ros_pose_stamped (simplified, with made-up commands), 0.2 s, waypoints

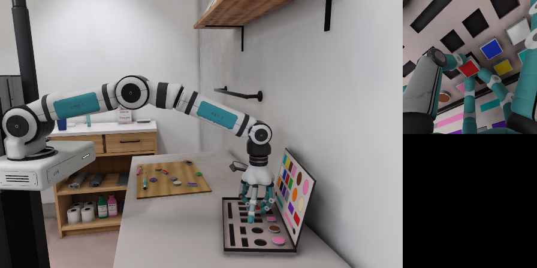R 786 73 38, 0 0 -100, 100 6 0, 27, tips 0 -22 147, 103 -33 137, 13 17 147, -13 17 147, -105 -34 136. Base. Camera 717 -851 474, -12 97 -20, 99 12 -2
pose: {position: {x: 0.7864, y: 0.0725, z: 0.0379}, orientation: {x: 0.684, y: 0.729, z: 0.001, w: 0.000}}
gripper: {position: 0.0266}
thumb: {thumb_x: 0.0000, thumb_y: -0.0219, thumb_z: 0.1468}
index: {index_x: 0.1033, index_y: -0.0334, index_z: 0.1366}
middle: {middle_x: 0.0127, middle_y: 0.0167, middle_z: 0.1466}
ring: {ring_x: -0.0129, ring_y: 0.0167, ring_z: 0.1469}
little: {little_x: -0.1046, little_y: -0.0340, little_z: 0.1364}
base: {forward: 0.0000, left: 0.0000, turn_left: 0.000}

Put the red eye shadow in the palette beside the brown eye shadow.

pose: {position: {x: 0.7862, y: 0.0725, z: 0.0364}, orientation: {x: 0.684, y: 0.729, z: 0.001, w: 0.001}}
gripper: {position: 0.0121}
thumb: {thumb_x: 0.0000, thumb_y: -0.0181, thumb_z: 0.1452}
index: {index_x: 0.1039, index_y: -0.0335, index_z: 0.1363}
middle: {middle_x: 0.0119, middle_y: 0.0139, middle_z: 0.1454}
ring: {ring_x: -0.0120, ring_y: 0.0141, ring_z: 0.1459}
little: {little_x: -0.1076, little_y: -0.0349, little_z: 0.1338}
